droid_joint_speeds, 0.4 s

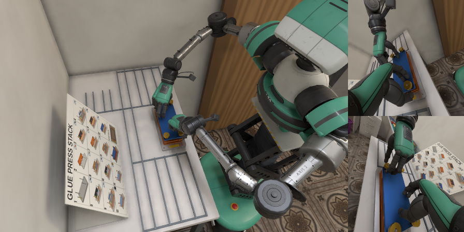R joints 55 71 -65 111 91 -41 -26, 465 -199 75, 6 9 -99, 57 81 11, 37, tips 15 21 124, 24 73 125, 6 73 125, -10 40 66, -21 39 60. L joints 78 30 -87 102 80 -51 -11, 421 -67 80, 0 0 -100, -16 99 0, 37, tips 15 -21 124, 24 -74 125, 6 -73 125, -10 -40 61, -22 -40 56. Torso joints 263. Base. Camera 654 490 948, -20 -59 -78, -97 25 6

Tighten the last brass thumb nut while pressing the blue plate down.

[0.00, 0.00, 0.00, 0.00, 0.00, 0.00, 0.00, 0.63, 0.000, 0.000, 0.000, 0.000, 0.000, 0.000, 0.000, 0.000, 0.000, 0.000, 0.000, 0.000, 0.000, 0.000, 0.000, -0.49, -0.18, 0.31, 0.44, -1.80, -0.99, 2.54, 0.61, 0.000, 0.000, 0.000, 0.000, 0.000, 0.000, 0.000, 0.000, 0.000, 0.001, 0.001, 0.003, 0.001, 0.002, 0.004, -0.002, 0.000, 0.000, 0.000]
